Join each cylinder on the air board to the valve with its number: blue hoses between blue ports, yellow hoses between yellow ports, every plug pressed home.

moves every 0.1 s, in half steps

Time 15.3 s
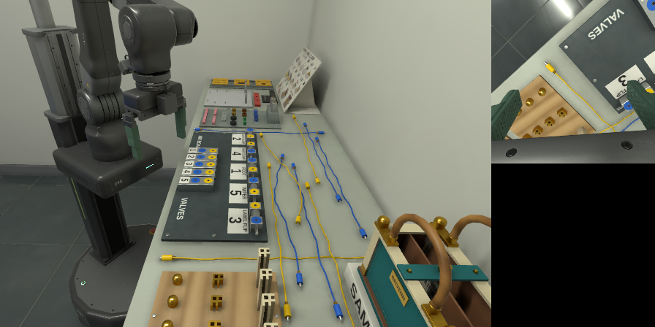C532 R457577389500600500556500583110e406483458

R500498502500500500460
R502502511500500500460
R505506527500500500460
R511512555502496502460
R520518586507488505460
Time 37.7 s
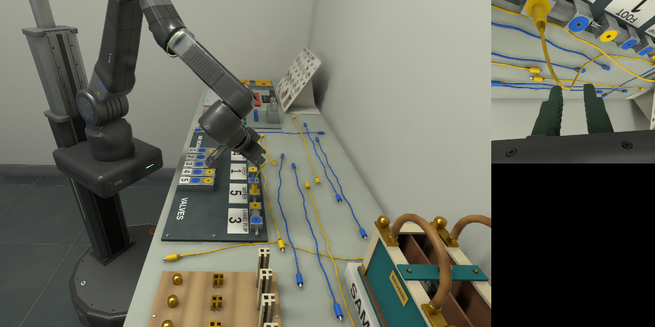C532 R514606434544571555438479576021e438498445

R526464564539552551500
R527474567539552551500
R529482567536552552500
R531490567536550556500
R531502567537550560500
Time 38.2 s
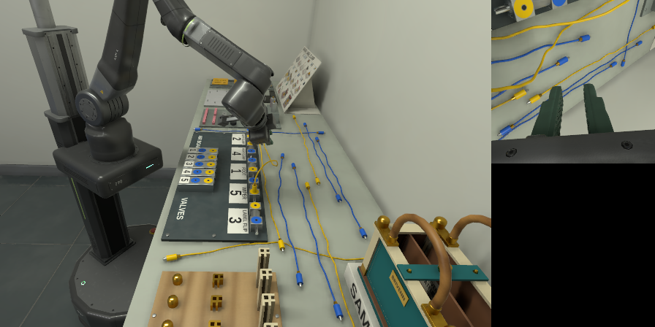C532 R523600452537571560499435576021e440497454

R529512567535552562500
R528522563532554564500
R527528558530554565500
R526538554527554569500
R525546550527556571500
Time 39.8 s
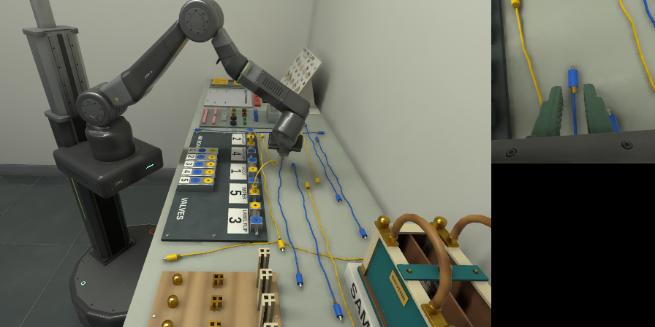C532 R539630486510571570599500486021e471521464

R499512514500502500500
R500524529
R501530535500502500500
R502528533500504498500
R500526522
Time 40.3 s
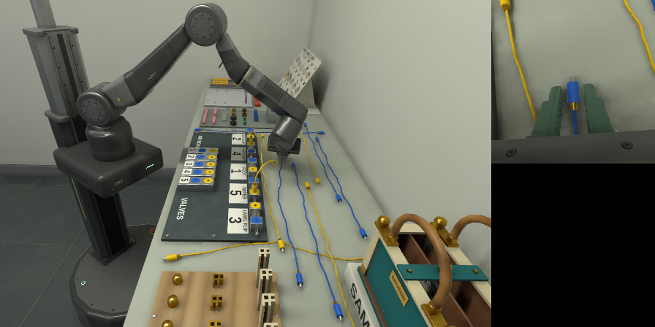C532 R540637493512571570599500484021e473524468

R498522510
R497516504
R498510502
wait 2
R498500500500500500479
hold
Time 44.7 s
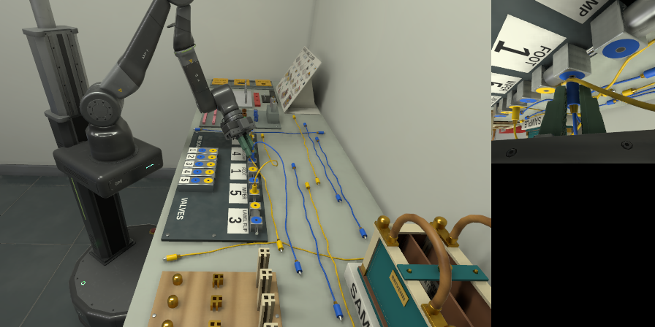C532 R510628471547570446575501566012e451503493

R498516498
R498520498
R499524496
R501526496
R501528494
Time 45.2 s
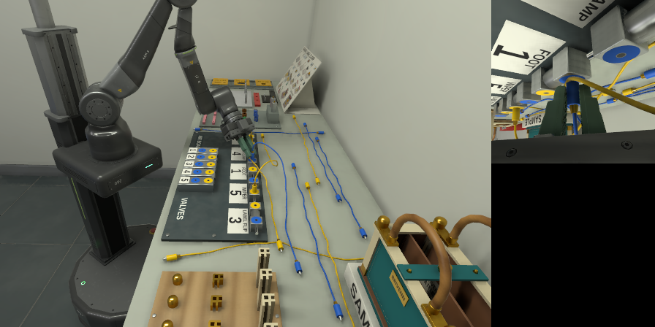C532 R510629471548568444575501566012e453504493

R501528494
hold
hold
hold
hold
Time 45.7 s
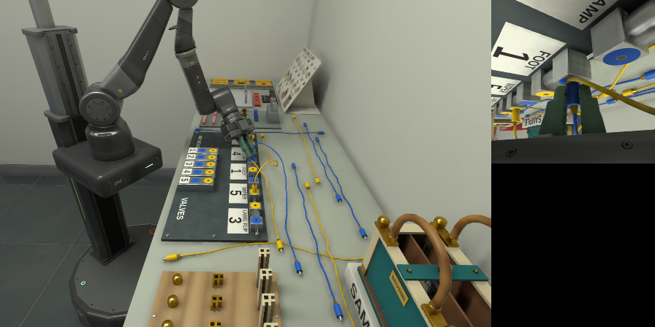C532 R510629471548568444575501566012e453505493

R499510496502500502500
R498498498500500500500
R498490498
R498484498
R498478498
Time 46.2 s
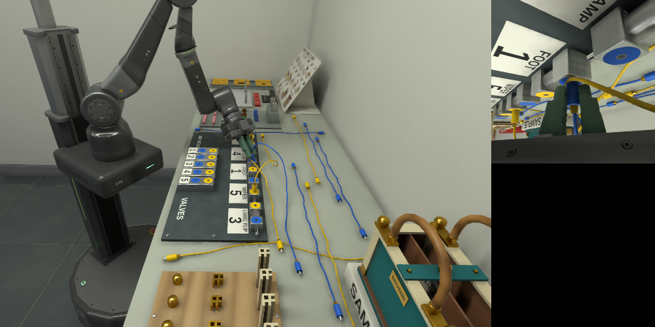C532 R510629471547570446575501566012e452504493

R498470500
R498454500498500498500
R496438499500500498500
R488448508
R484456517
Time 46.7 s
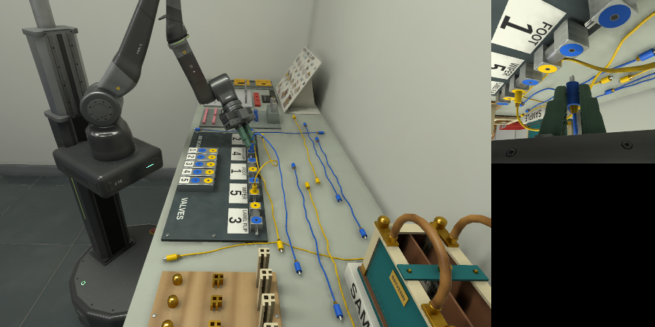C532 R509618472547570446575501566012e443497492

R469472533
R459492543
R461518541
R469538531500502502500
R482548517
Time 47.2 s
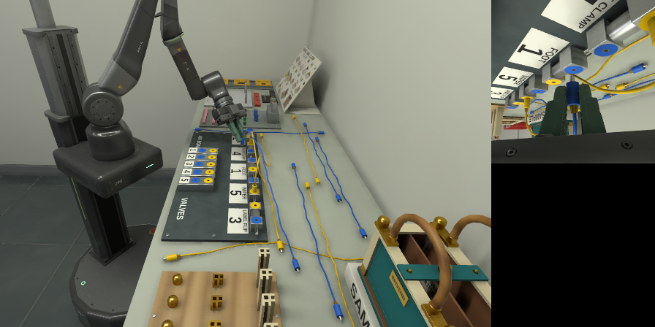C532 R500621482546570445575502566012e439496500

R496546501
R514528480
R527508465
R533500458
R533498460
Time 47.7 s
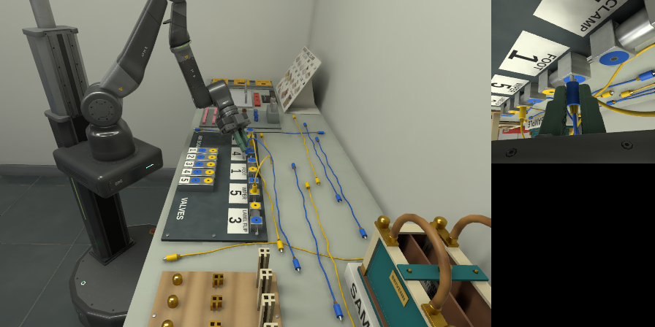C532 R506626475546570446575502566012e447501497

R529498467
R519498475
R509498487
hold
hold
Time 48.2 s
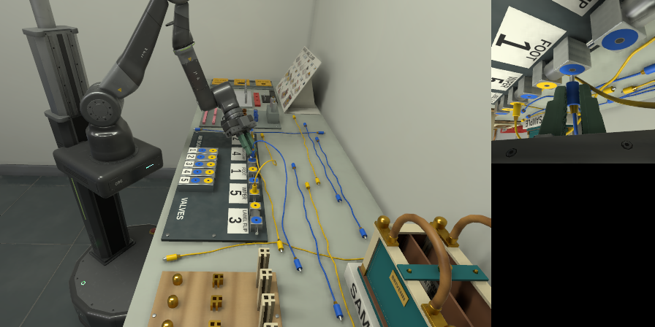C532 R510626471546570446575502566012e449501493

hold
R498504500500500498500
R498508502
R498510500500500498500
R498510500
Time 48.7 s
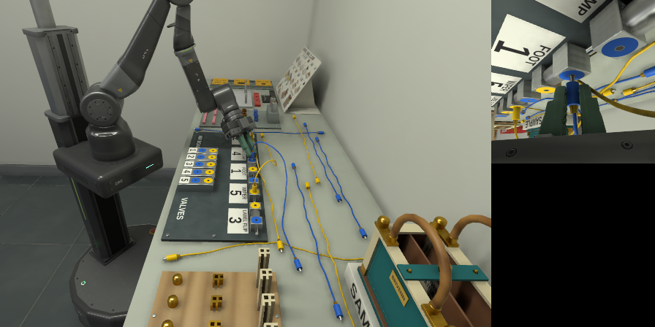C532 R510628471547570446575501566012e451503493

R498512498
R498518498
R498522498
R498524498
R501528496
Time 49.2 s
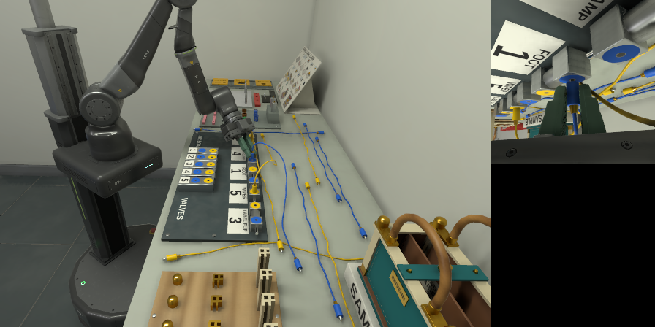C532 R510629471549567444575500566012e453504493

R501530496
hold
hold
hold
hold
R498512498502500502500
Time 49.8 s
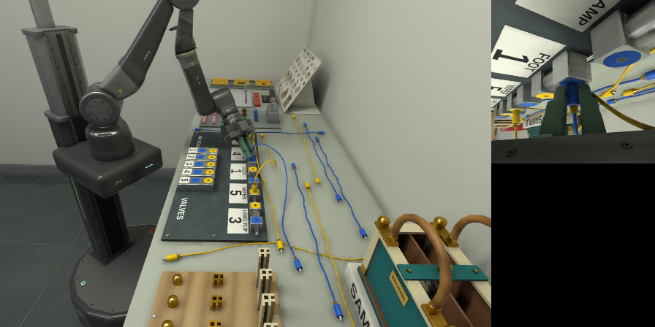C532 R510630471548568444575500566012e454505493

R498504500500500500500
R498500500
R498496500
hold
hold
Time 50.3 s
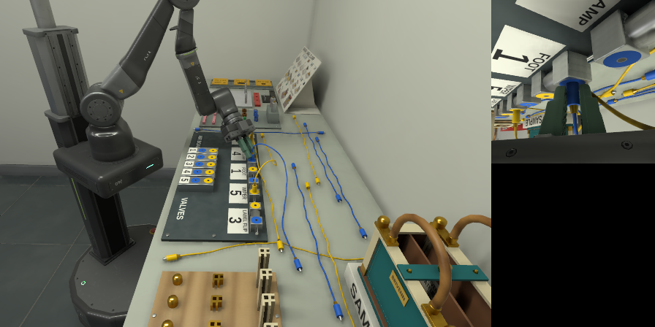C532 R510630471548568444575500566012e453505494

R498496500500500498510
R498496500500500498509
hold
hold
hold
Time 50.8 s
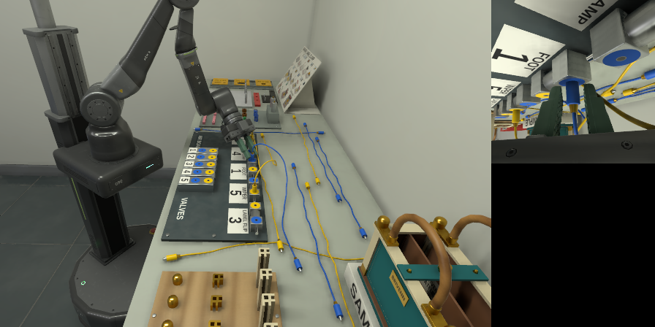C532 R510629471549567444575500566021e453505493

hold
R493492503
R488478510
R493450515500502498500
R508416512502506492500
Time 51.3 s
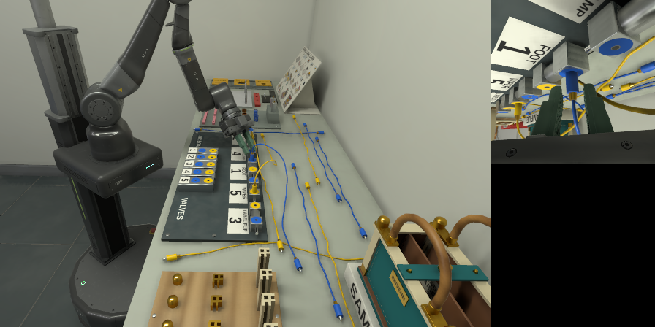C532 R509624473549567444576499565021e448501495

R526404503504516493500
R541414490505532495500
R550434485512544500500
R552450484523548507500
R554466484535548511500
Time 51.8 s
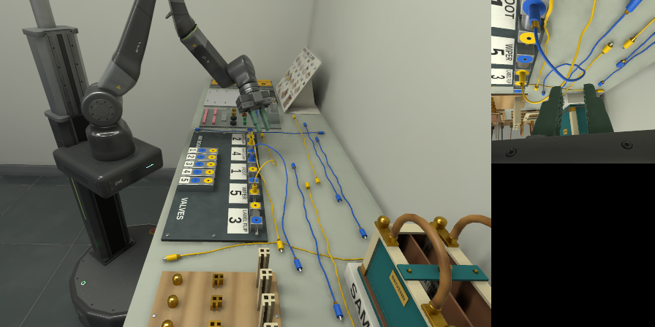C532 R520603471532573439592493539021e440495495

R558480483544544515500
R558500483554538517500
R558516485562532518500
R554528486568524518500
R545538489570516516500
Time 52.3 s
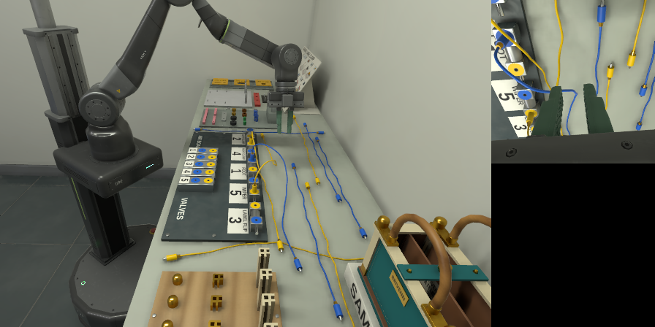C532 R536604467502598479600499504021e454504485

R536542493573510513500
R529546496574506509500
R527546495575502503500
R525548497576500497500
R522554500569498493500
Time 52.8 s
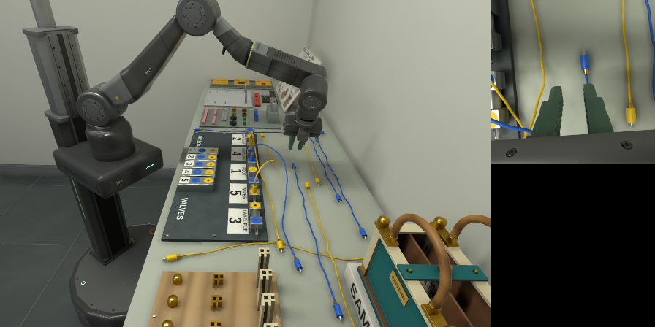C532 R546617466496589546600504501021e470520464

R519564506558498493500
R512560511540498496500
R504542513518498500500
R497522514
R496508507
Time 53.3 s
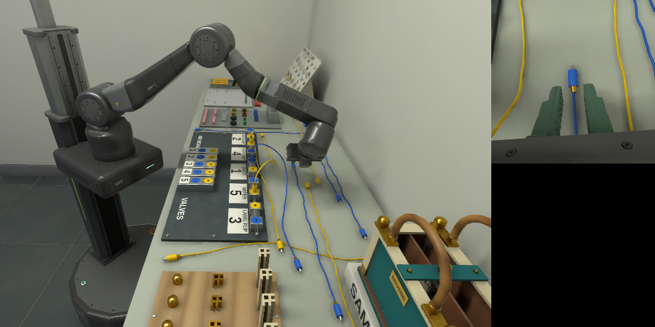C532 R549630468497571570600500504021e478535455

hold
hold
R495512513
R494526529502502500500
R495530536
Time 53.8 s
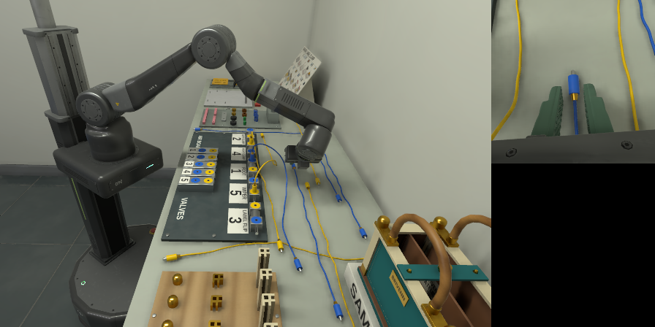C532 R549634472497570571600500503021e479536457

R496528532
R498526522
R498524512
R497516504
R496508499
